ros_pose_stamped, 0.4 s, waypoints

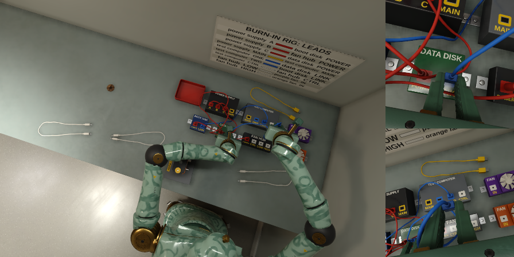R 691 -112 275, 57 -1 -82, -1 -100 0, 16. L 635 47 58, 54 3 -84, 3 -100 -2, 16. Base. Camera 386 154 1272, 18 6 -98, 34 -94 1
right_pose: {position: {x: 0.6911, y: -0.1119, z: 0.2746}, orientation: {x: 0.955, y: -0.004, z: 0.296, w: 0.001}}
right_gripper: {position: 0.0160}
left_pose: {position: {x: 0.6352, y: 0.0475, z: 0.0584}, orientation: {x: -0.959, y: -0.010, z: -0.284, w: 0.012}}
left_gripper: {position: 0.0159}
base: {forward: 0.0000, left: 0.0000, turn_left: 0.000}

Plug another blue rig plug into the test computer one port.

right_pose: {position: {x: 0.6910, y: -0.1118, z: 0.2746}, orientation: {x: 0.955, y: -0.004, z: 0.296, w: 0.001}}
right_gripper: {position: 0.0000}
left_pose: {position: {x: 0.6345, y: 0.0481, z: 0.0478}, orientation: {x: -0.958, y: -0.009, z: -0.286, w: 0.014}}
left_gripper: {position: 0.0000}
base: {forward: 0.0000, left: -0.0003, turn_left: 0.000}
